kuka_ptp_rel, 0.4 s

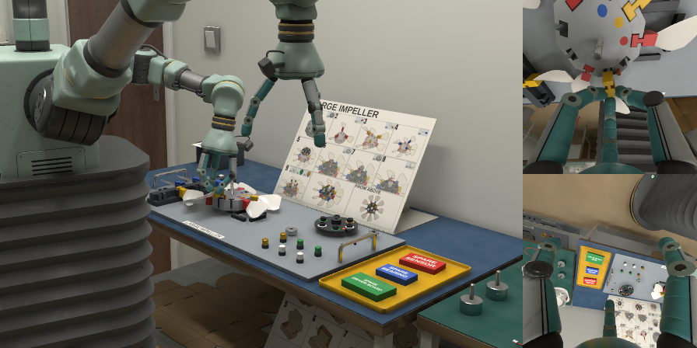R joints -17 132 25 111 -79 94 95, 389 -348 342, 0 0 -100, 0 100 0, 142, tips 0 -82 147, 71 41 147, -71 41 147. L joints 90 38 -101 99 -110 99 -20, 458 181 86, -22 -6 -97, 65 -75 -10, 7, tips 0 16 146, 9 -6 145, -7 -3 143. Torso joints 356. Base. Camera -177 -1342 584, 43 86 -27, 89 -45 0

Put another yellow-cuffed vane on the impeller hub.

L: PTP_REL {A1 -0.35, A2 -0.06, A3 -0.05, A4 -0.11, A5 -0.16, A6 -0.29, A7 0.09}
L: GRIP(0.0)
